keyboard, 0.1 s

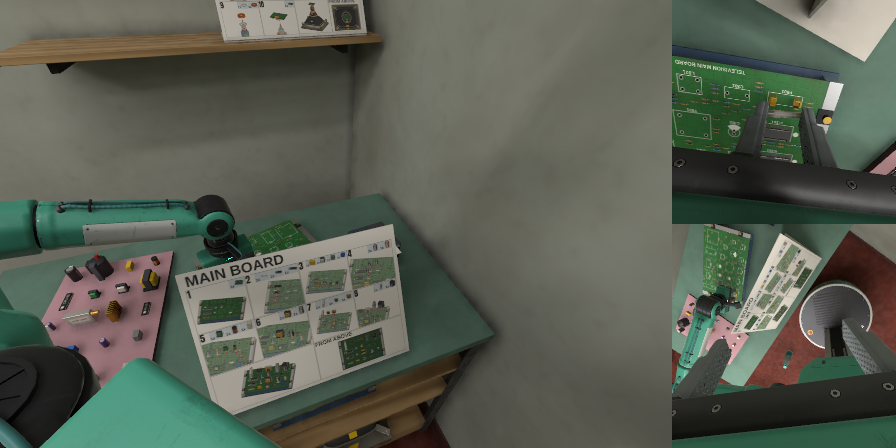R 119 -57 309, -13 98 15, 86 19 -48, 110. L -248 581 462, 0 100 0, -82 0 -58, 31. Base. Camera 1442, 0 65 76, 100 0 0

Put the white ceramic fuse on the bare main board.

L> a1 f4 x10
